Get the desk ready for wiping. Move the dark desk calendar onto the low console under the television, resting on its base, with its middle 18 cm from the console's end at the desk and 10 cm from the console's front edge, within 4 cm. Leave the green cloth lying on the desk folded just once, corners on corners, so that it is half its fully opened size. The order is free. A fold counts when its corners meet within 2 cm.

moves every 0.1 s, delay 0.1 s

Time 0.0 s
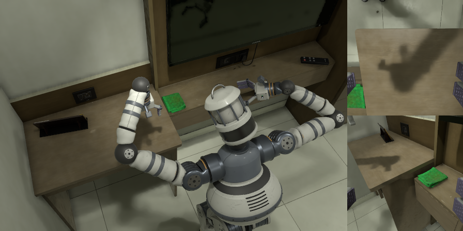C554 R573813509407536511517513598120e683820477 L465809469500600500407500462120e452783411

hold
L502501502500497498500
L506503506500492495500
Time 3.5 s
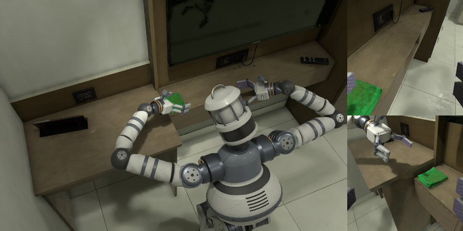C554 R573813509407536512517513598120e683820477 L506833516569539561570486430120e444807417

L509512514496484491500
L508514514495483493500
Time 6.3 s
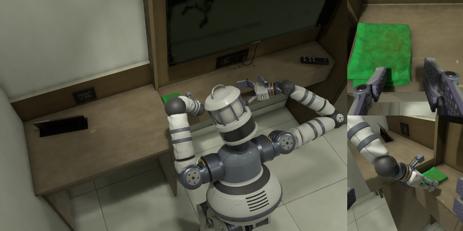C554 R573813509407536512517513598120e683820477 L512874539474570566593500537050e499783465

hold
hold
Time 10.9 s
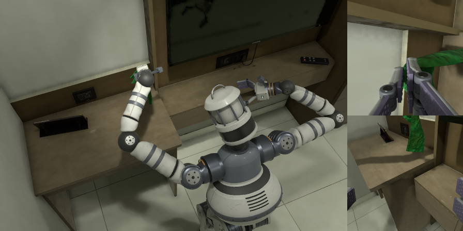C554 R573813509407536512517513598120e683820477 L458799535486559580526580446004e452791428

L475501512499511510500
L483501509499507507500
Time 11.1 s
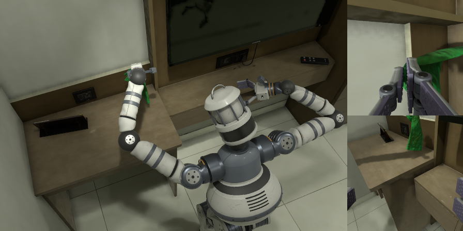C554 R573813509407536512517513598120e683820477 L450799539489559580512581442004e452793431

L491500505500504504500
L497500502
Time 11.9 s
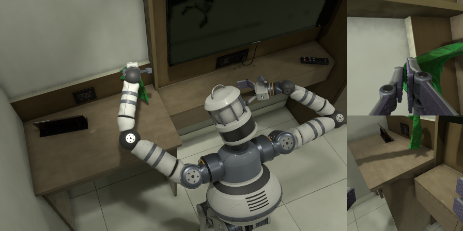C554 R573813509407536511517513598120e683820477 L448799540490558581507581442004e453793432

hold
hold
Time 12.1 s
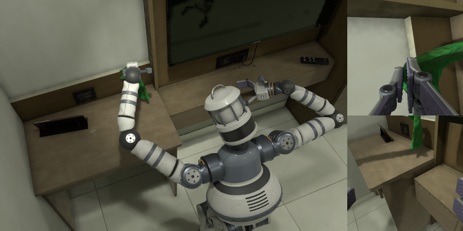C554 R573813509407536511517513598120e683820477 L448799540490558581507581442004e453793432

hold
hold
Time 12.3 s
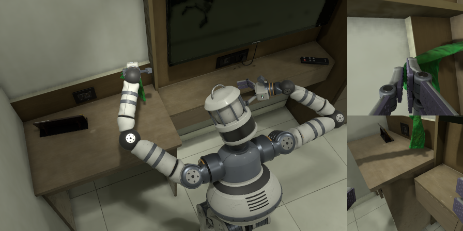C554 R573813509407536511517513598120e683820477 L448799540490558581507581442004e453793432

hold
hold
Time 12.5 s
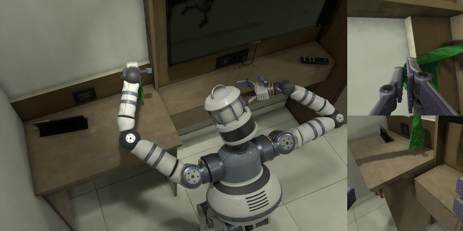C554 R573813509407536511517513598120e683820477 L448799540490558581507581442004e453793432

hold
hold
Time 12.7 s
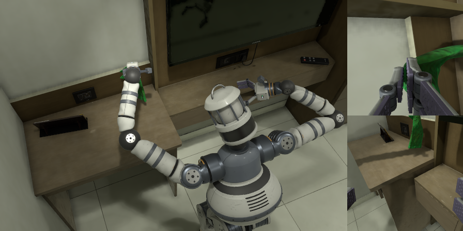C554 R573813509407536511517513598120e683820477 L448799540490558581507581442004e453793432

hold
hold
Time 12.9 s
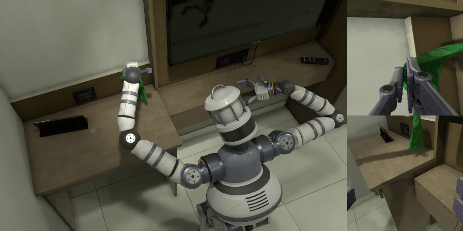C554 R573813509407536512517513598120e683820477 L448799540490558581507581442004e453793432

hold
hold
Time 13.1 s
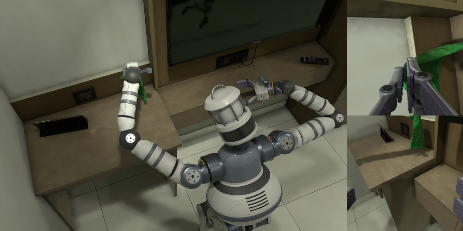C554 R573813509407536512517513598120e683820477 L448799540490558581507581442004e453793432

hold
hold
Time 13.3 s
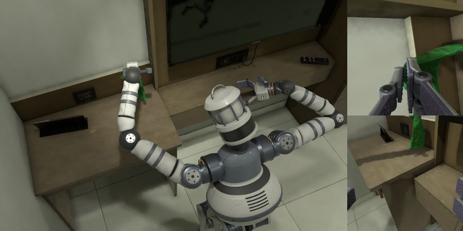C554 R573813509407536512517513598120e683820477 L448799540490558581507581442004e453793432

hold
hold
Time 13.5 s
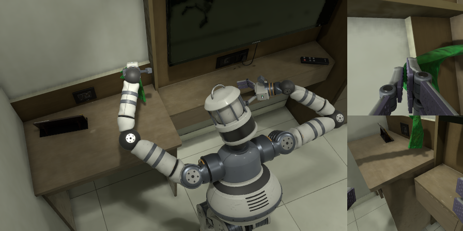C554 R573813509407536512517513598120e683820477 L448799540490558581507581442004e453793432

hold
hold
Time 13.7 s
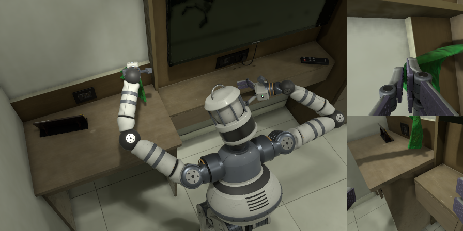C554 R573813509407536512517513598120e683820477 L448799540490558581507581442004e453793432

hold
hold
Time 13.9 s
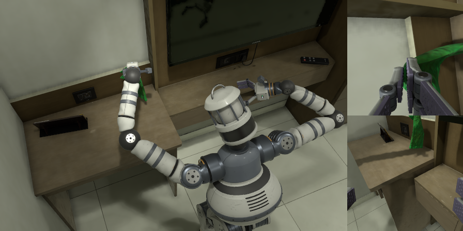C554 R573813509407536512517513598120e683820477 L448799540490558581507581442004e453793432

hold
hold
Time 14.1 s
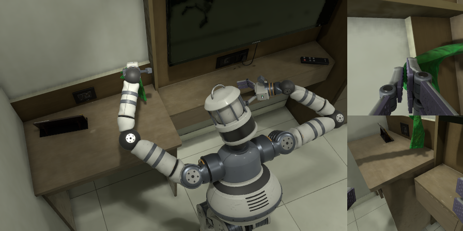C554 R573813509407536512517513598120e683820477 L448799540490558581507581442004e453793432

hold
hold
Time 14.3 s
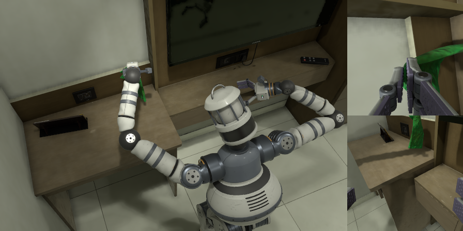C554 R573813509407536512517513598120e683820477 L448799540490558581507581442004e453793432

hold
hold
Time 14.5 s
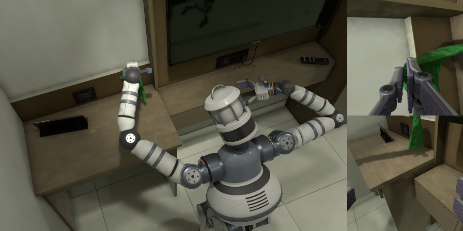C554 R573813509407536512517513598120e683820477 L448799540490558581507581442004e453793432

hold
hold
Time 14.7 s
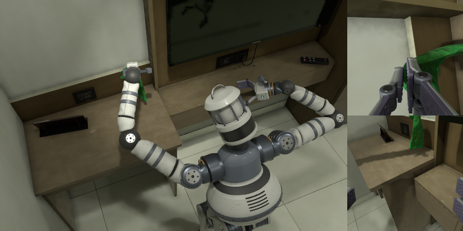C554 R573813509407536512517513598120e683820477 L448799540490558581507581442004e453793432

hold
hold
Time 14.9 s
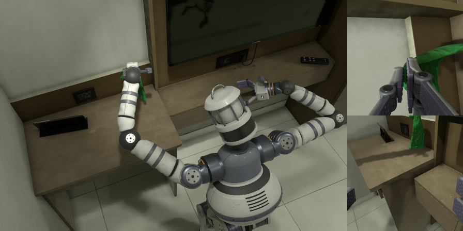C554 R573813509407536512517513598120e683820477 L448799540490558581507581442004e453793432

hold
hold
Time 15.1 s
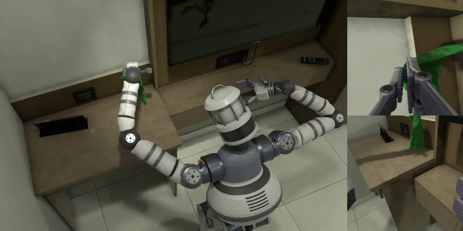C554 R573813509407536512517513598120e683820477 L448799540490558581507581442004e453793432

hold
hold
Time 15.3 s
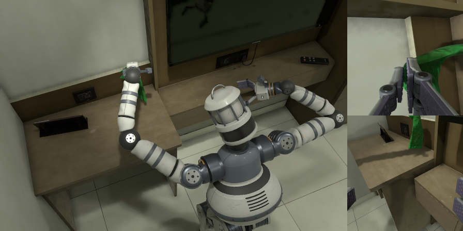C554 R573813509407536512517513598120e683820477 L448799540490558581507581442004e453793432

hold
hold
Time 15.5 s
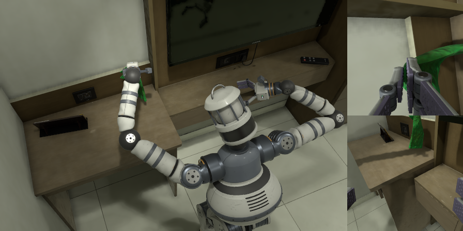C554 R573813509407536512517513598120e683820477 L448799540490558581507581442004e453793432

hold
hold
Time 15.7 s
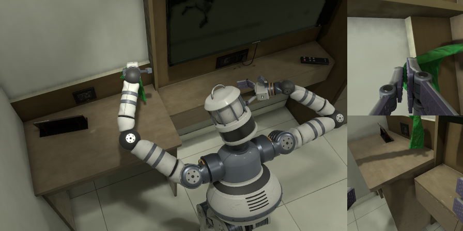C554 R573813509407536512517513598120e683820477 L448799540490558581507581442004e453793432

hold
hold
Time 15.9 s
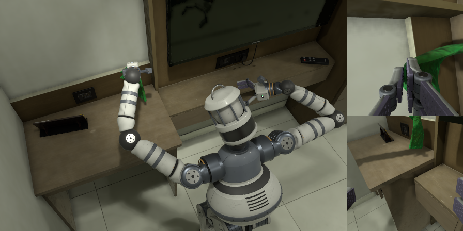C554 R573813509407536512517513598120e683820477 L448799540490558581507581442004e453793432

hold
hold
L497506491
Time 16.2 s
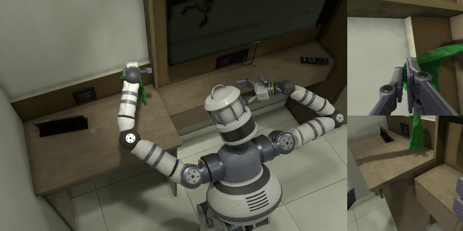C554 R573813509407536512517513598120e683820477 L448799540490558581507581442004e453793432

L494513481500499500500
L490519473499498500500
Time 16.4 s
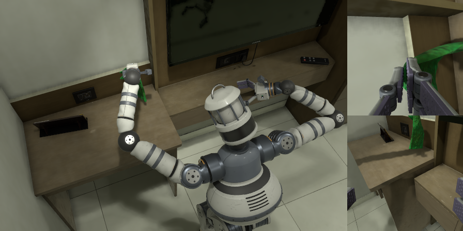C554 R573813509407536511517513598120e683820477 L447801538489558581507581442004e452794430

L489521471
L490523471
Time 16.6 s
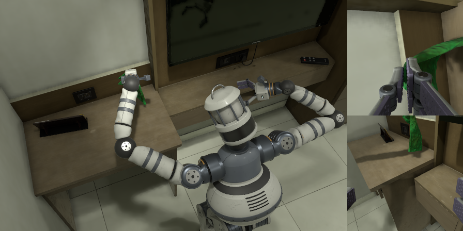C554 R573813509407536511517513598120e683820477 L444806530488558580508581442004e447798421

L490524470
L489524470499501500500
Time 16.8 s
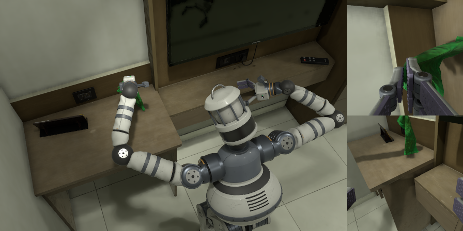C554 R573813509407536511517513598120e683820477 L442811524488558580508581442004e445802414

L489524471499503500500
L489526472499504499500
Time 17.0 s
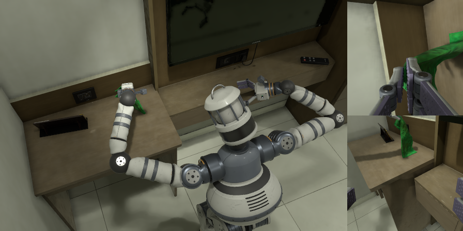C554 R573813509407536511517513598120e683820477 L440816517489558580507581442004e443805407

L489526473499505499500
L490526473498506500500
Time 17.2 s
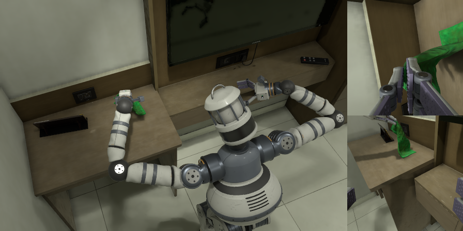C554 R573813509407536511517513598120e683820477 L438822512492559581506581442004e442810401

L490526473499507500500
L490526473499507500500
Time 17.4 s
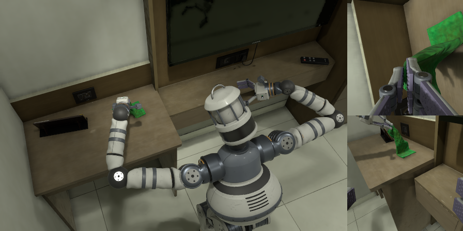C554 R573813509407536511517513598120e683820477 L436827506496559580503581441004e443813395

L490526473499507500500
L491527473499507500500
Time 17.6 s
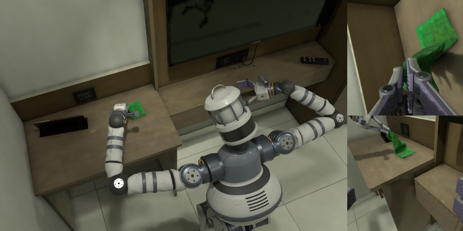C554 R573813509407536511517513598120e683820477 L434833500500559580500580441004e443817389

L492527474499508500500
L492527475499508500500
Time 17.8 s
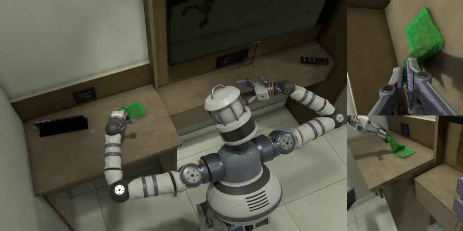C554 R573813509407536511517513598120e683820477 L432838494504559580497580441004e445820384

L492528475498508500500
L492528474499509500500
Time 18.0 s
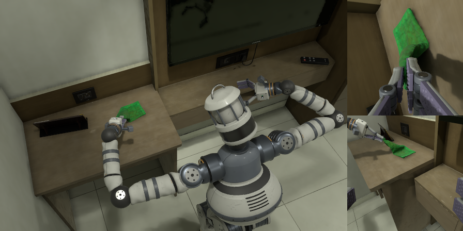C554 R573813509407536511517513598120e683820477 L431845489509560579494580440004e446822380

L492528474499509501500
L493527473499508501500
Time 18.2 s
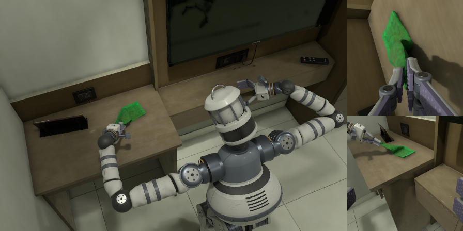C554 R573813509407536511517513598120e683820477 L429851483514560578489580441004e447824376

L494525474498508501500
L495522476498506500500
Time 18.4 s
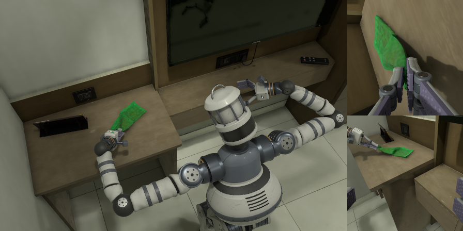C554 R573813509407536511517513598120e683820477 L428856477518561577486579441004e449826373

L496517481499504500500
L498509489
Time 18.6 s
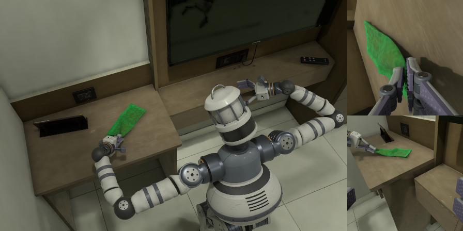C554 R573813509407536511517513598120e683820477 L427860473521562576484579441004e450827371

hold
L500500500
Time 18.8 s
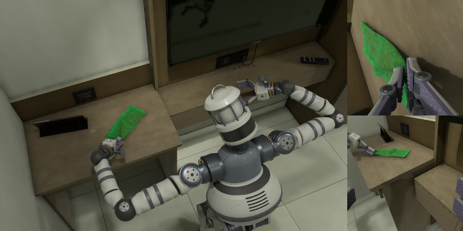C554 R573813509407536512517513598120e683820477 L427861472521562576484579440004e450827370

hold
L500500500500501500519
L500500500
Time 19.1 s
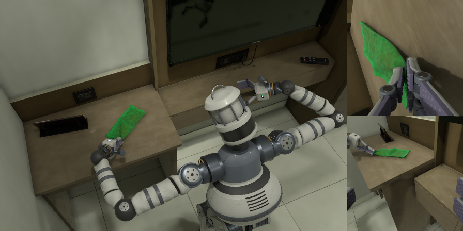C554 R573813509407536511517513598120e683820477 L427861472521562576484579440004e450827370

hold
hold
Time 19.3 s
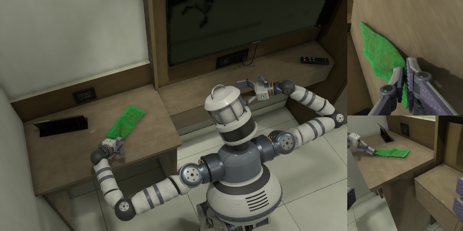C554 R573813509407536511517513598120e683820477 L427861472522562576484579441006e450827371

hold
hold
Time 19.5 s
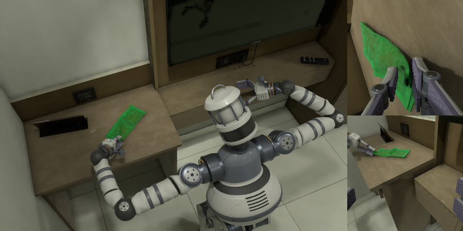C554 R573813509407536512517513598120e683820477 L427861472522562576483579441023e450827371

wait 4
L500499499
L497496492e502498495
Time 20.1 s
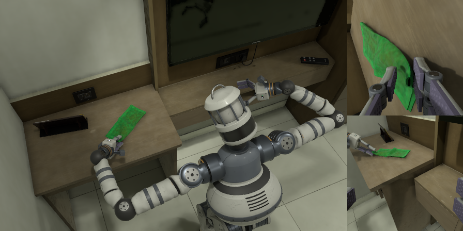C554 R573813509407536512517513598120e683820477 L427860472522562576483579440023e450827371

L495493485
L494492482
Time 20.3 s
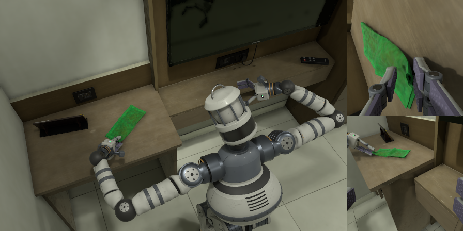C554 R573813509407536511517513598120e683820477 L426859468521562576483579441023e451827369

L495493484
L497495491
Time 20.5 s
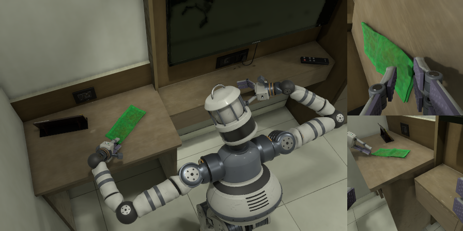C554 R573813509407536511517513598120e683820477 L425857465522562576483579441023e452827367

hold
hold
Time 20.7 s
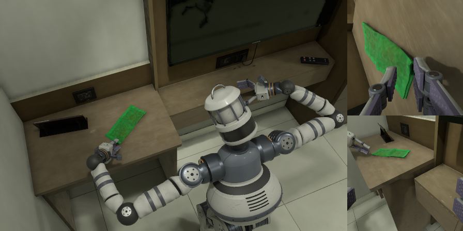C554 R573813509407536511517513598120e683820477 L425857464522562576483579441023e453827367

hold
L500496501499498497540
L501491503498496494540
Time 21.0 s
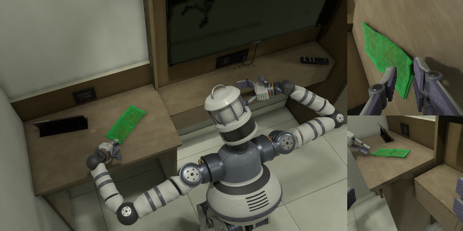C554 R573813509407536511517513598120e683820477 L425857464522562576484579440023e452827367

L501485505496493491540
L501482506495492488540
